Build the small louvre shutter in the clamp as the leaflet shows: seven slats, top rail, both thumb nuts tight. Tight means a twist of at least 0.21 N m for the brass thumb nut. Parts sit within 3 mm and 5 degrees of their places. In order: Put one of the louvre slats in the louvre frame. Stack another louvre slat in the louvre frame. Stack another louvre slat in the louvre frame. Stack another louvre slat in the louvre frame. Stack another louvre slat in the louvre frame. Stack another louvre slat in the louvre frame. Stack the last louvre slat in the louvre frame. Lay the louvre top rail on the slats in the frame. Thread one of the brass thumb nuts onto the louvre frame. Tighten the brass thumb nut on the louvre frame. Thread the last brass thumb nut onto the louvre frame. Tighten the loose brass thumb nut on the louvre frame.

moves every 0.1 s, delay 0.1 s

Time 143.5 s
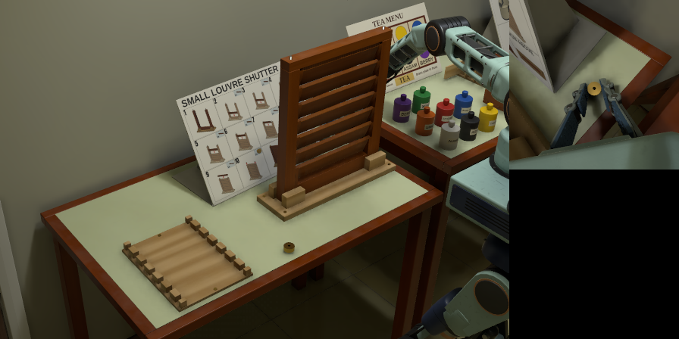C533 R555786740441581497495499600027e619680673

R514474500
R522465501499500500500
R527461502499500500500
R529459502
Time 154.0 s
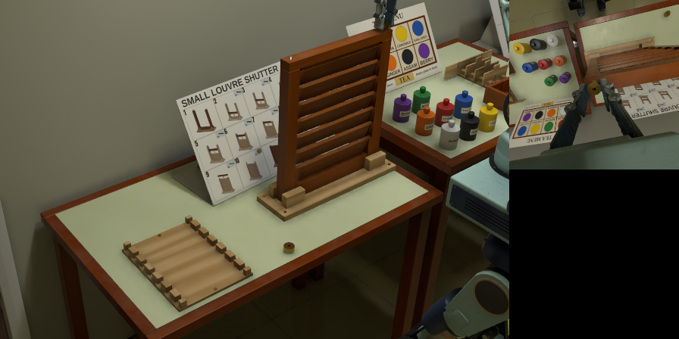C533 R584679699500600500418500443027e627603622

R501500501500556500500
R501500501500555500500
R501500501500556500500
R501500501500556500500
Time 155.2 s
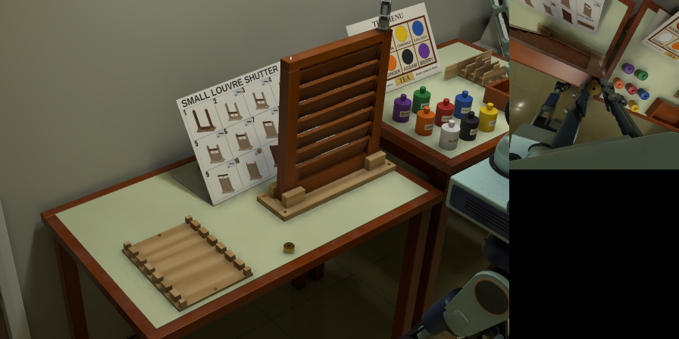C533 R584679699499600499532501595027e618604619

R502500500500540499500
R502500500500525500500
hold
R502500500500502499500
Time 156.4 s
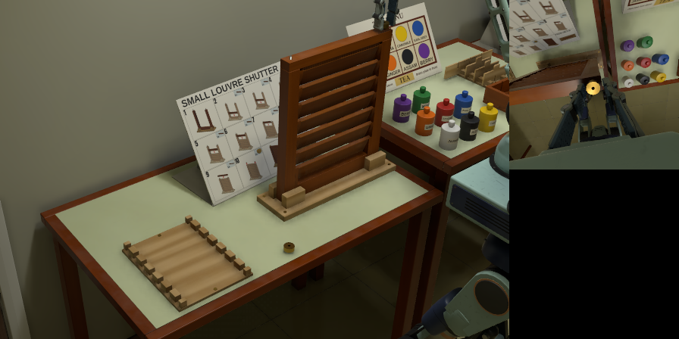C533 R584679699500600499574501567037e616605617

R500500500500475500500
R500500500500460500500
R499500500500451500500
R500500500500447500500
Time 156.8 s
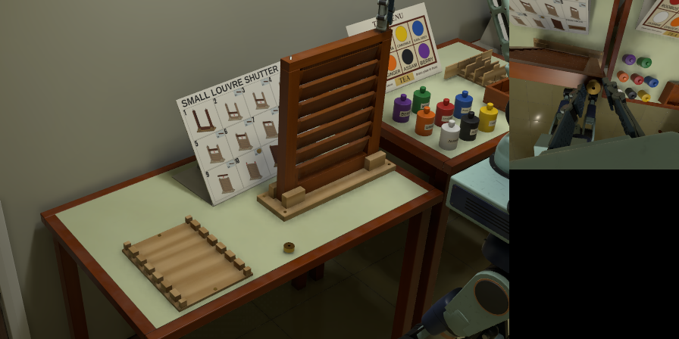C533 R584679699500600500537500593037e617605618

R500500500500445500500
R500500500500444500500
R500500500500444500500
R500500500500444500500
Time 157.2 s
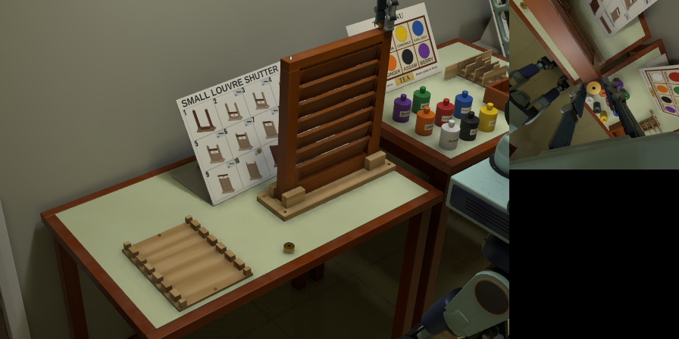C533 R584679699500600500457500590037e620604620

R500500499500444500500
R500500500500444500500
R500499500500444500500
R500499501500444500500
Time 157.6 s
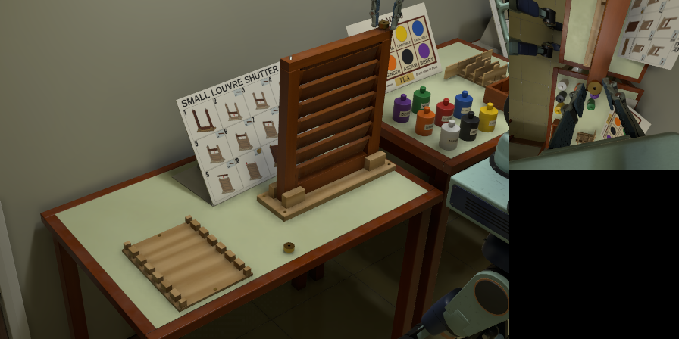C533 R584679699500600500404500529037e623603621

R500500500500444500500
R500500500500444500500
R500500500500444499500
R500500500500444499500
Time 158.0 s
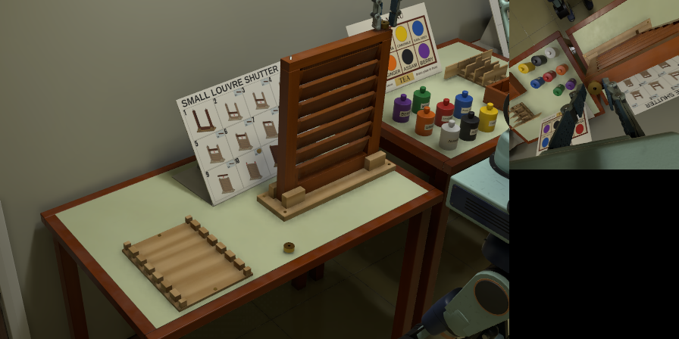C533 R584679699500600500415500448037e626603622

R500500500500445500500
R500500500500444500500
R500500500500445500500
R500500500500445500500
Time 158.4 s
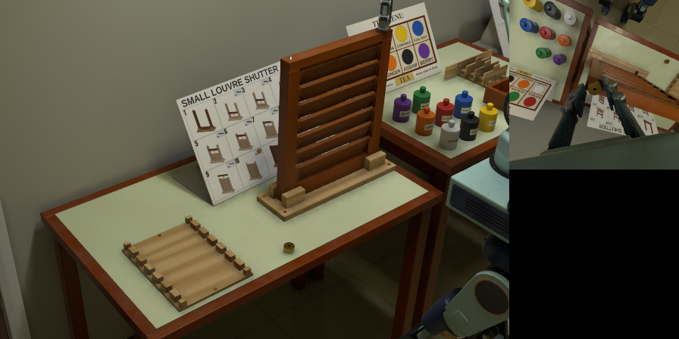C533 R584679699500600501482501402037e628603623

R500500500500445500500
R500500500500444500500
R500500500500445500500
R500500500500444500500
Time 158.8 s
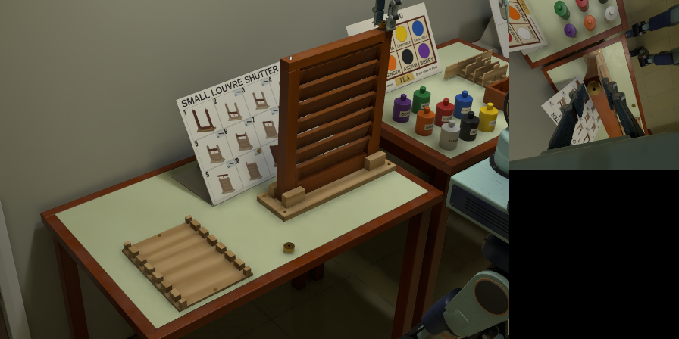C533 R584679699500600500561500420037e631603625

R500500500500445500500
R500500500500445500500
R500501500500451500500
R500501500500461500500
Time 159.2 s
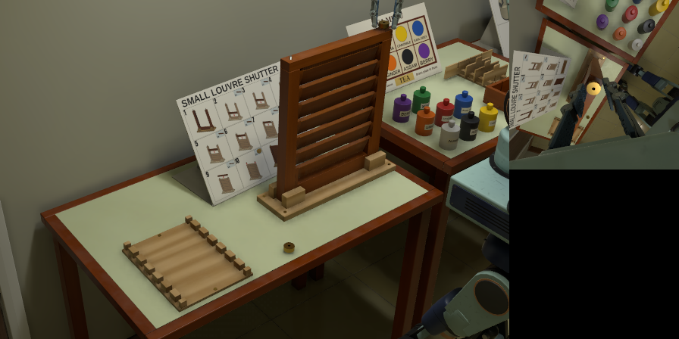C533 R584679699500600500600500490037e633604626

R500500500500475500487
R500500500500490500500
hold
hold
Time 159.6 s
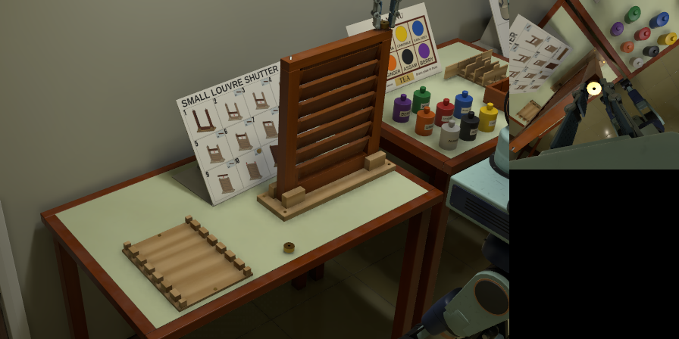C533 R584679699500600500598500521027e635604628

R501500500500504500494
R501500500500512499500
R501500500500525499500
R501500500500539500500
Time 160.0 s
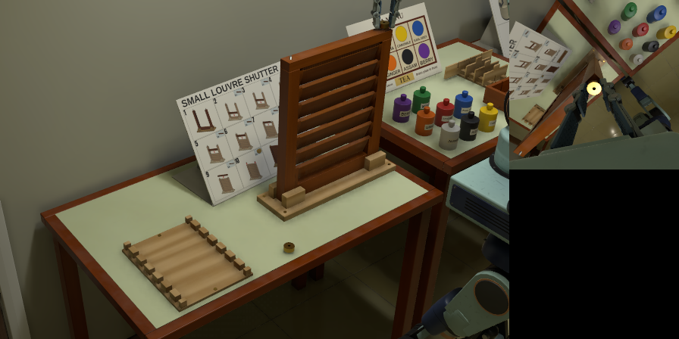C533 R584679699500600500600500508027e634604627

R501500500500550500500
R501500500500554500500
R501500500500555500500
R501500500500556500500
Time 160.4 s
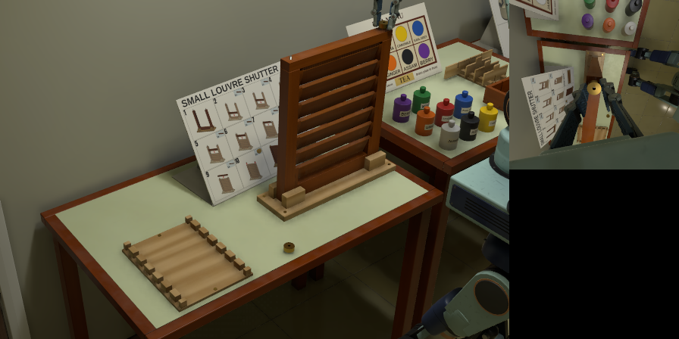C533 R584679699499600500579500439027e632603626

R501500500500555500500
R501500500500556500500
R501500500500556499500
R501500500500556499500
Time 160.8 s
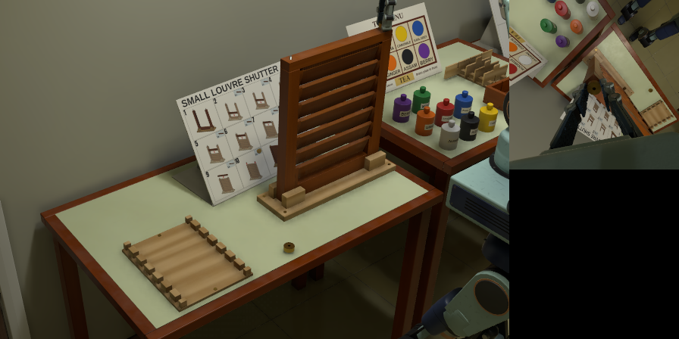C533 R584679699499600500508501400027e630603624

R501500500500556500500
R501500500500556500500
R501500500500556500500
R501500501500556500500
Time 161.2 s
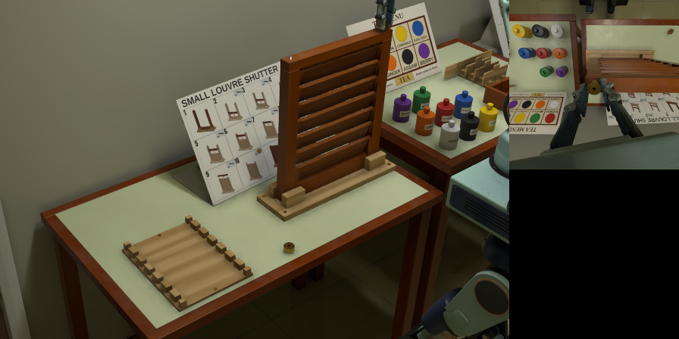C533 R584679699500600500431500428027e627603623

R501500501500556500500
R501500501500556500500
R501500500500555500500
R501500500500556500500
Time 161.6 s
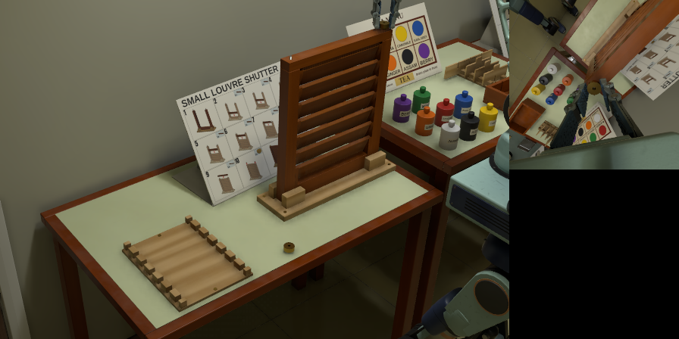C533 R584679699500600500400500502027e625603622

R501500500500556500500
R502500500500555500500
R502500500500556500500
R502500500500555499500
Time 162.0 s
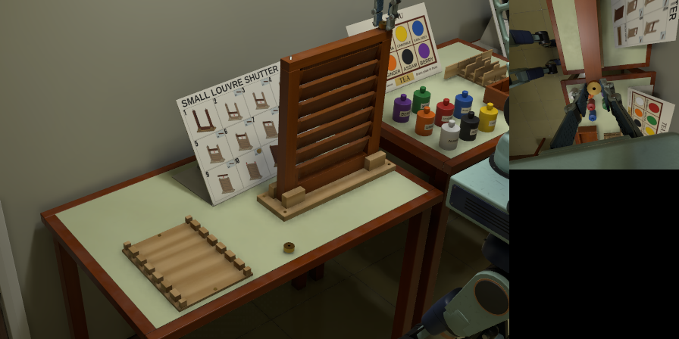C533 R584679699500600499435500576027e622604620

R501500500500556499500
R501500500500556499500
R502500500500557500500
R502500500500556500500
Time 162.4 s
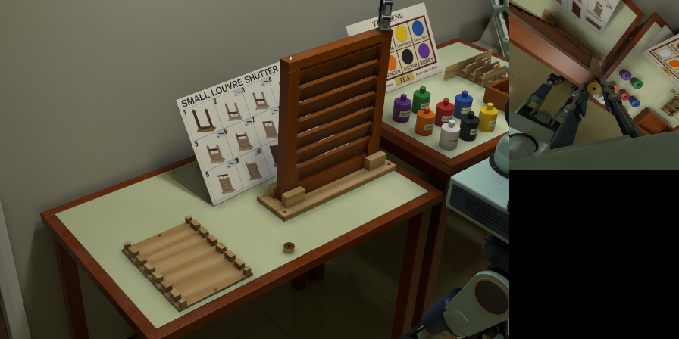C533 R584679699500600499512501599027e619604619

R502500500500550499500
R501500500500539499500
R501500500500525499500
R501500500500511500500
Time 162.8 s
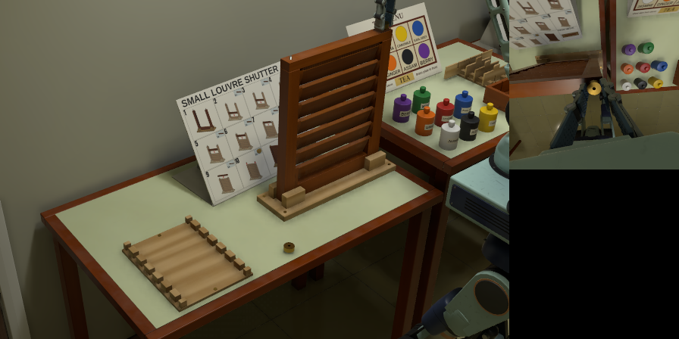C533 R584679699499600499571501571027e617605618

hold
hold
R501500500500499499510
hold
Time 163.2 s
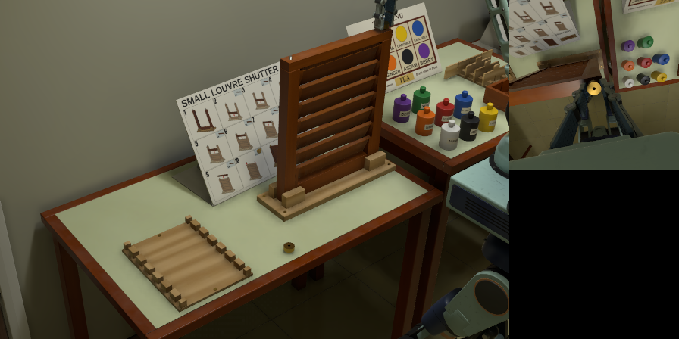C533 R584679699499600499575501566027e616605618

hold
hold
R500500500500499500500
R500500500500492500500
R500500500500482500500
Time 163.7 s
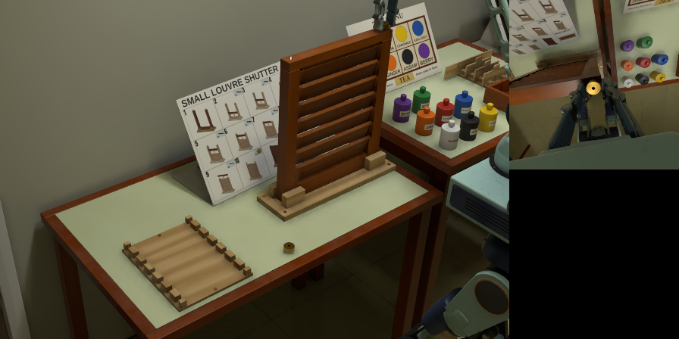C533 R584679699500600500574500567037e616605618

R500500500500468500500
R500500500500455500500
R500500500500448500500
R500500500499445500500
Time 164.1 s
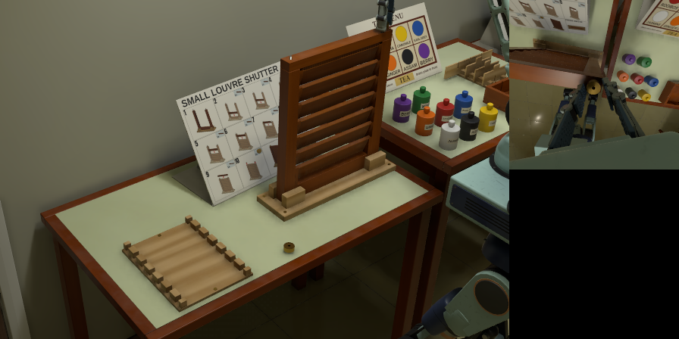C533 R584679699500600500538500593037e618604618

R500500500499444500500
R500500500500445500500
R500499500500445500500
R500500499500444500500
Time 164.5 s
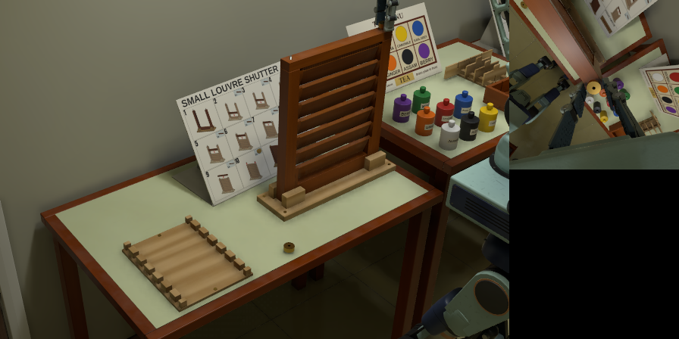C533 R584679699501600500457501590037e621604620

R500500500500445500500
R500500500500444500500
R500500501500444500500
R500500500499445500500
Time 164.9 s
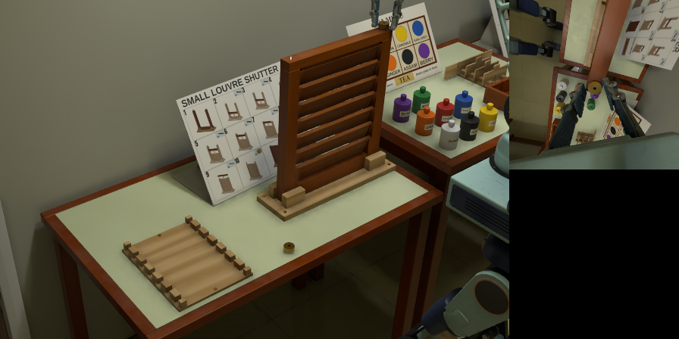C533 R584679699501600500404501528037e624603621

R500500500500445500500
R500500500500443500500
R500500500500444500500
R500500500500444500500
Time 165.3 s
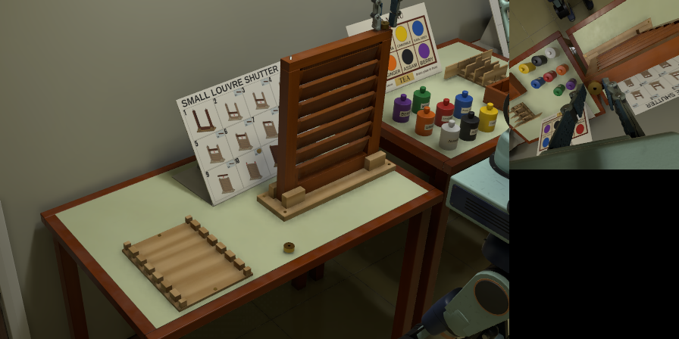C533 R584679699500600500414500448037e626603622

R500500500500444500500
R500500500500444500500
R500500500500445500500
R500500500500444500500
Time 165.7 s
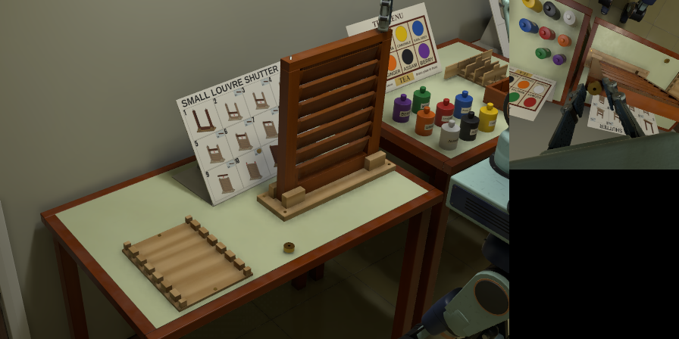C533 R584679699500600500481500402037e629603623

R500500500500444500500
R500500500500444500500
R500500500500445500500
R500500500500444500500
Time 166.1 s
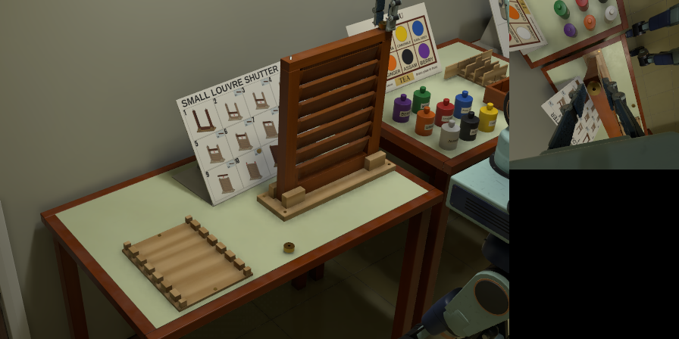C533 R584679699500600500560500420037e631603625

R500500500500444500500
R500500500500446500500
R500500500500456500500e501500501
R500500500500468500486
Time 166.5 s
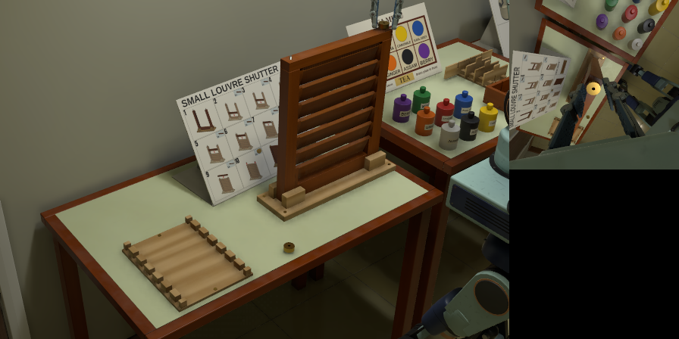C533 R584679699500600500600500491037e634604627

R499500500500483500500
R500500500500495500500
hold
R501500500
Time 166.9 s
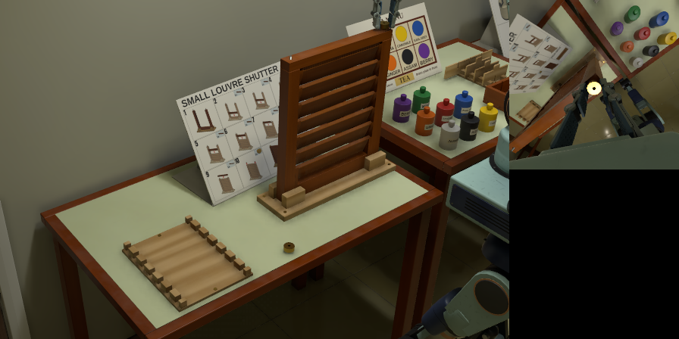C533 R584679699500600499598500521028e634604627

hold
R501500500500502500494
R501500500500508500500
R501500500500517500500
R501500500500532500500
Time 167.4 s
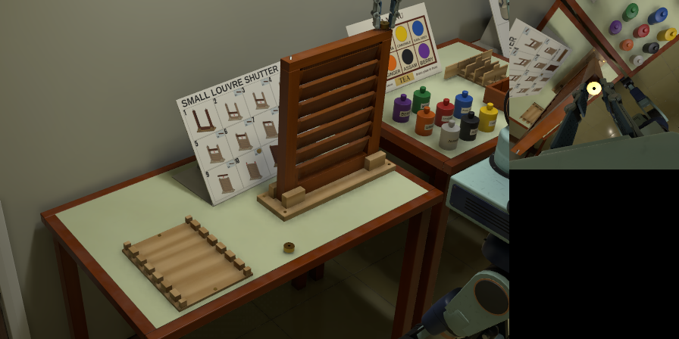C533 R584679699500600500599500513027e634604627

R501500500500545500500
R501500500500553500500
R501500500500556500500
R501500500500556499500
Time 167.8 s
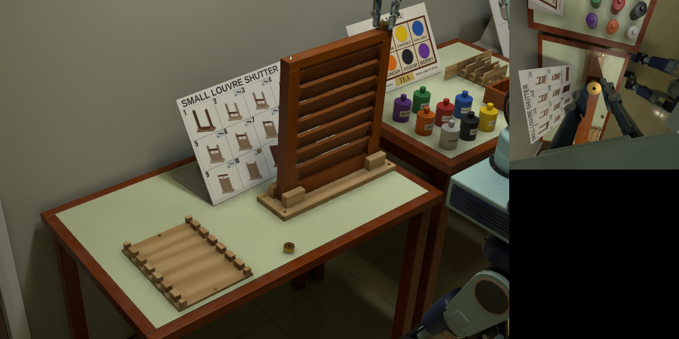C533 R584679699499600500585500448027e632603626

R501500500500556499500
R501500500500555500500
R501500500500556500500
R501500500500557500500
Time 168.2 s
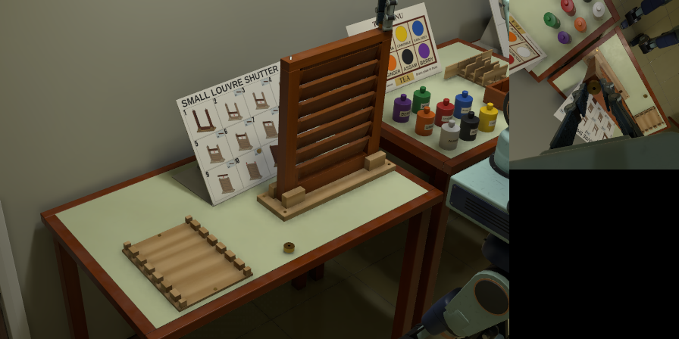C533 R584679699499600500518500402027e630603624

R501500500500556500500
R501500500500557500500
R501500500500556500500
R501500500500556500500
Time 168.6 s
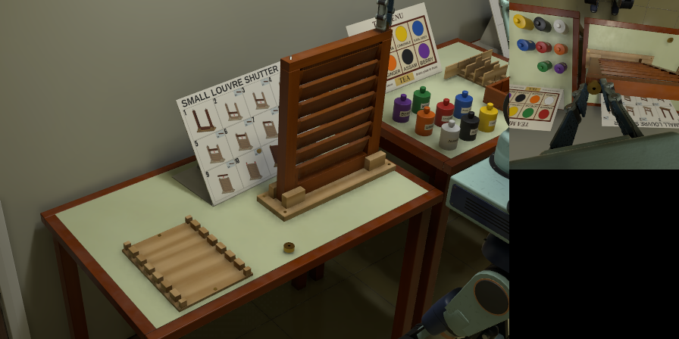C533 R584679699500600501439500421027e627603622

R501500500499556500500
R501500500499555500500
R501500500500556500500
R501500500500557499500
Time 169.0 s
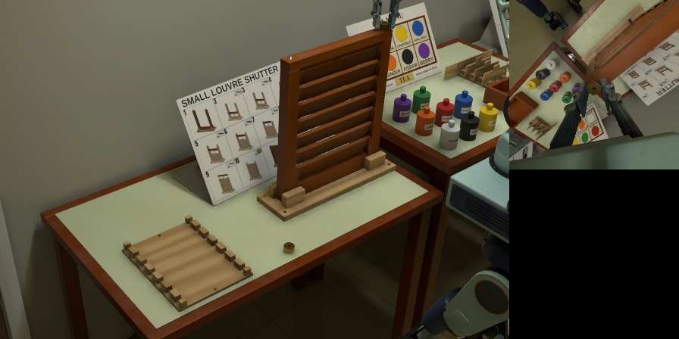C533 R584679699500600500400500491027e625603621

R501500500500557499500
R501500500500555500500
R501500500500556500500
R501500500500556500500
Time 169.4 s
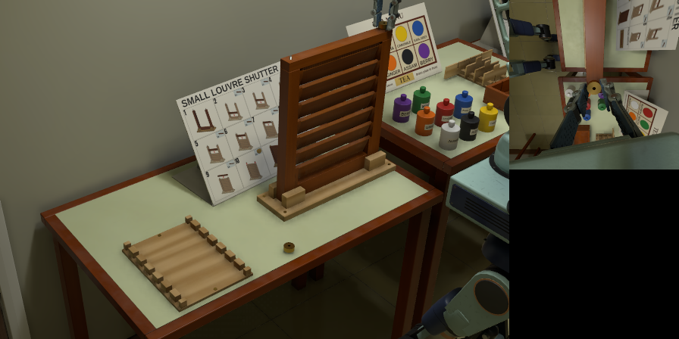C533 R584679699500600499427500569027e622604620

R501500500500556499500
R501500500500556499500
R501500500500556500500
R501500500500556500500
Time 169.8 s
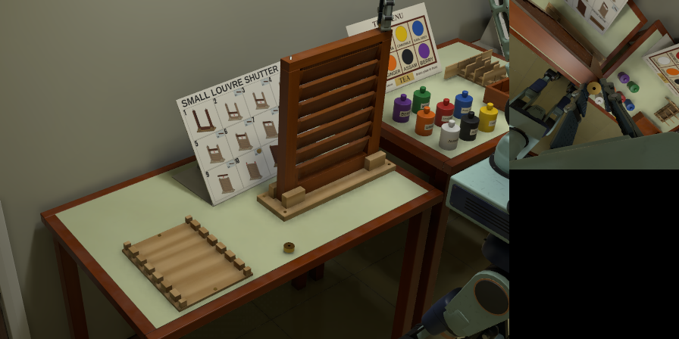C533 R584679699500600499502501600027e619604619

R501500500500554499500
R501500500500544499500
R501500500500532500500
R501500500500517500500
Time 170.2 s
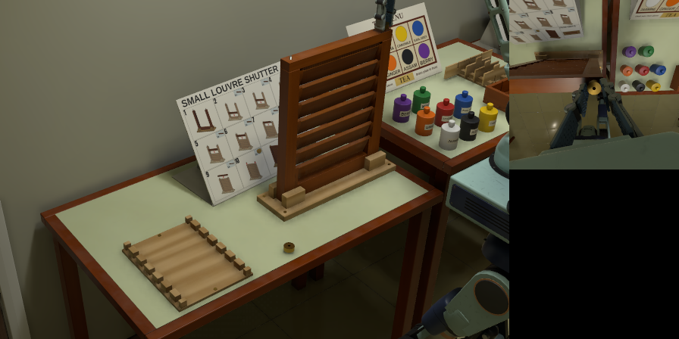C533 R584679699499600499568501574027e616605618

hold
R501500500500501499500
hold
hold
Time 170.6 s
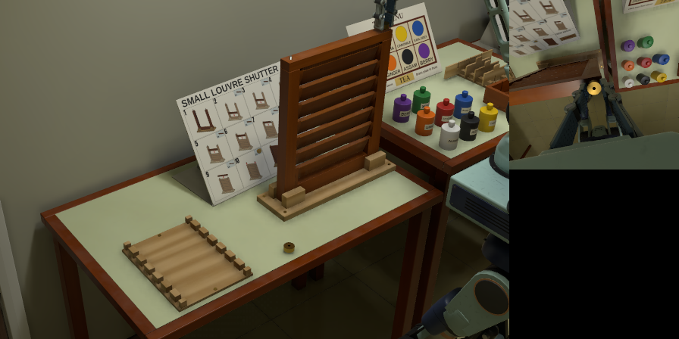C533 R584679699500600499575501566027e615605617

R501500500500499500510
hold
hold
hold
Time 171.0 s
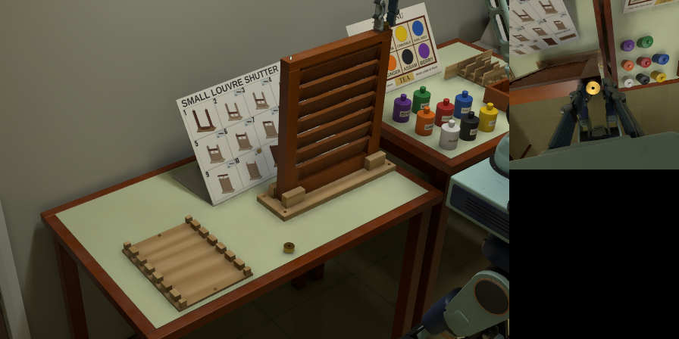C533 R584679699500600499575501567038e616605617

R500500500500498500500
R500500500500492500500
R500500500500483500500
R500500500500468500500
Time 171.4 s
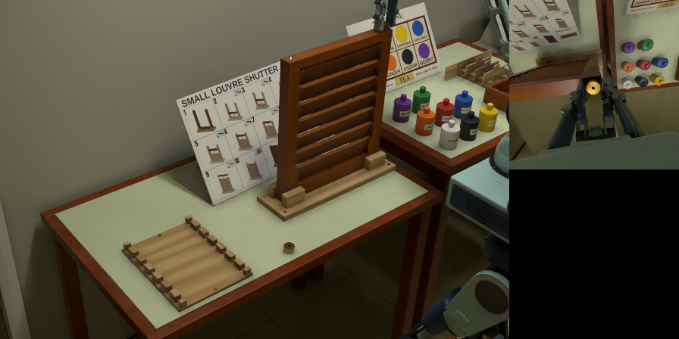C533 R584679699500600499569501573038e616605618

R500500500500455500500
R500500500500448500500
R500500500500446500500
R500500500500444500500
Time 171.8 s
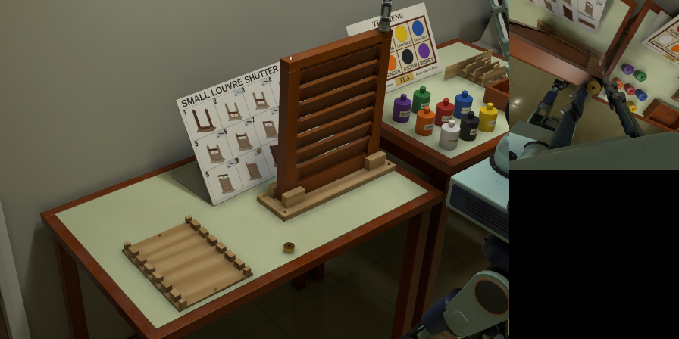C533 R584679699500600499507501600038e618604619

R500500500500445500500
R500500500500445500500
R500500500500444500500
R500500500500444500500
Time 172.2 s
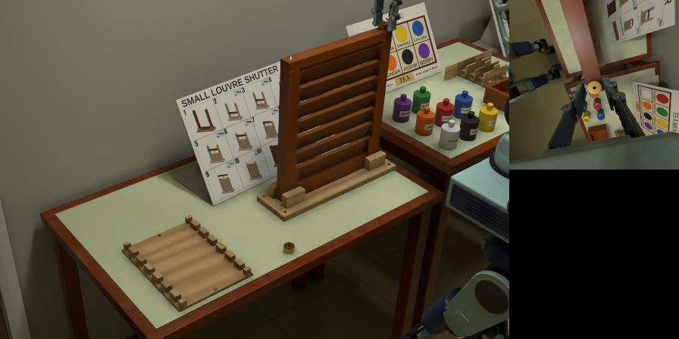C533 R584679699500600500432500573038e621604620

R500500500500443500500
R500500500500445500500
R500500500500444500500
R500500500500445500500
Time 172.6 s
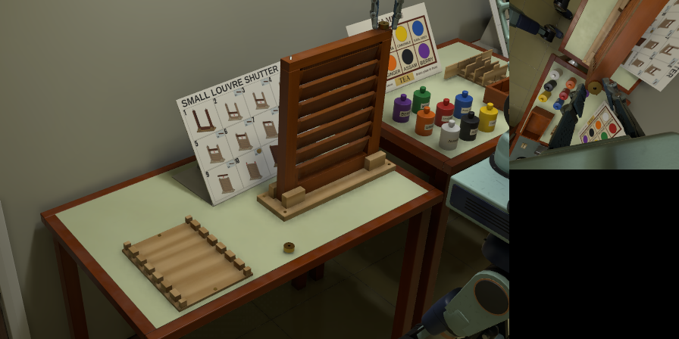C533 R584679699500600500400500497038e624603621

R500500500500444500500
R500500500500444500500
R500500500500445500500
R500500500500444499500
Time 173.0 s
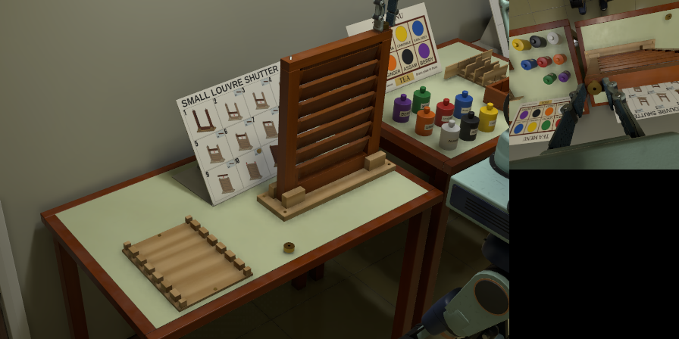C533 R584679699500600500435500424038e627603622

R500500500500444499500
R500500500500444500500
R500500500500444500500
R500500500500445500500
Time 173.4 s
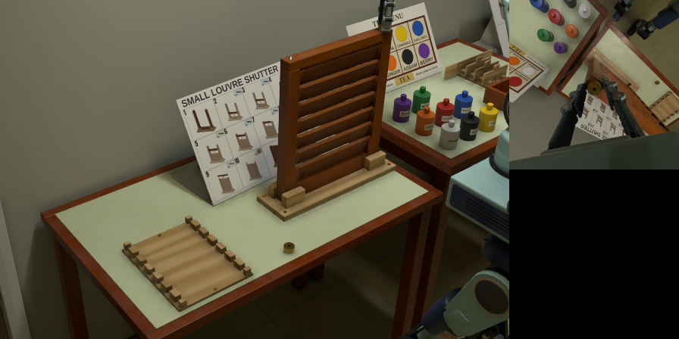C533 R584679699500600500513500401038e629603624

R500500500500445500500
R500500500500445500500
R500500500500445500500
R500500500500445500500
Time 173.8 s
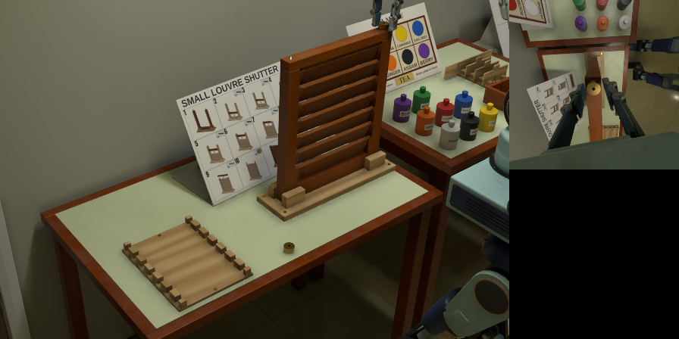C533 R584679699500600500582500442038e632603625

R500500500500445500500
R500500500500456500500
R500500500500467500486
R500500500500483500500
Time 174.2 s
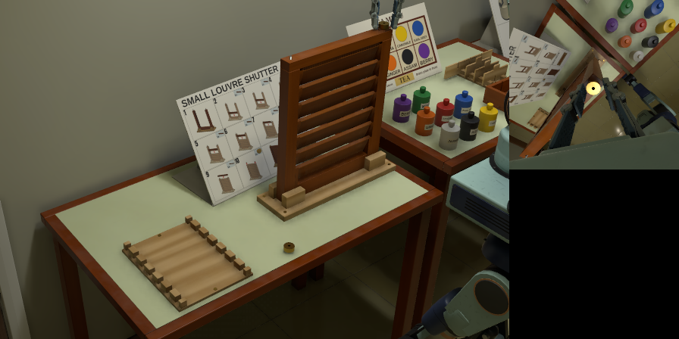C533 R584679699500600500599500511038e634604627

hold
hold
R501500501500502500500
R501500501500508500493
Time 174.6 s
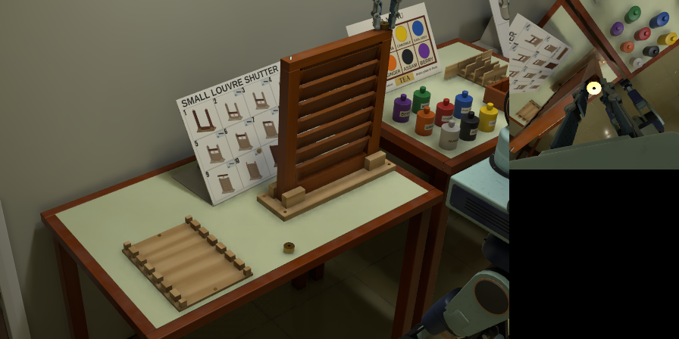C533 R584679699500600500598500521028e634604627

R501500501500518500504
R501500501500533500500
R501500501500546500500
R501500501500553500500
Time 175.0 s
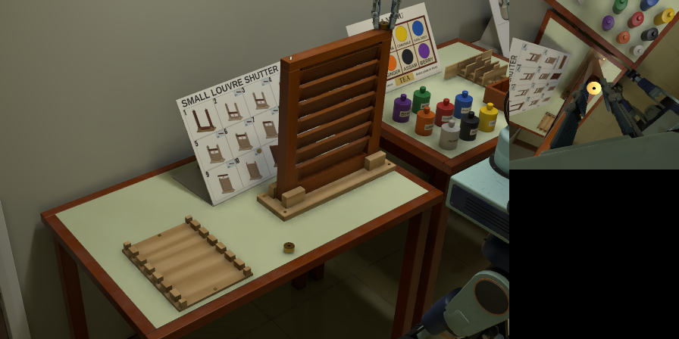C533 R584679699499600500599500486027e634604627

R501500501500555499500
R501500501500556499500
R501500501500558500500
R502500501500556500500
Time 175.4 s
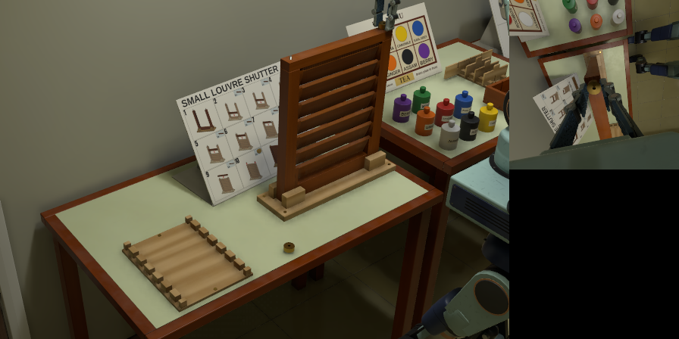C533 R584679699500600500557500418027e631603625

R502500500500556499500
R502500500500557499500
R502500500500556499500
R502500500500556500500
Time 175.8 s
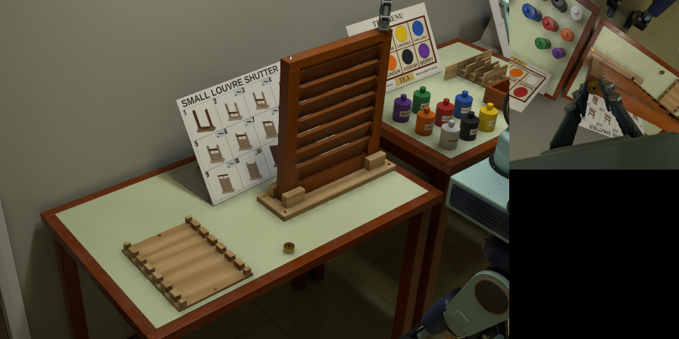C533 R584679699500600500477500403028e629603624

R502500500500557500500
R502500500500557499500
R502500500500557499500
R502500500500556500500
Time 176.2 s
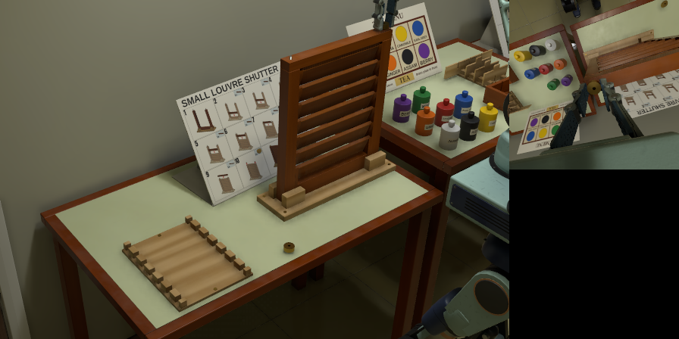C533 R584679699500600500412500452028e626603622

R502500500500556500500
R501500500500557500500
R501500500500557500500
R501500500500557500500
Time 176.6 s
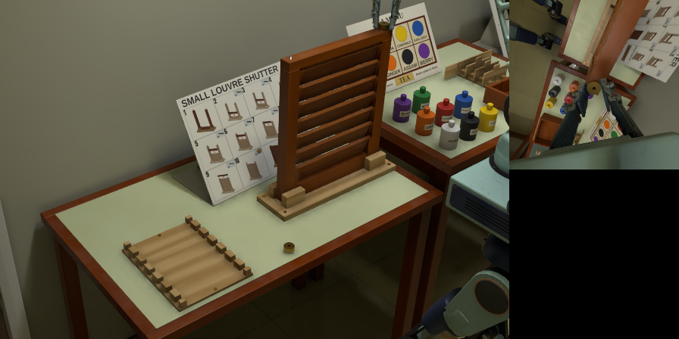C533 R584680699500600500405500533027e624603621

R501500500500557500500
R501500500500556500500
R501500500500555500500
R501500500500556499500
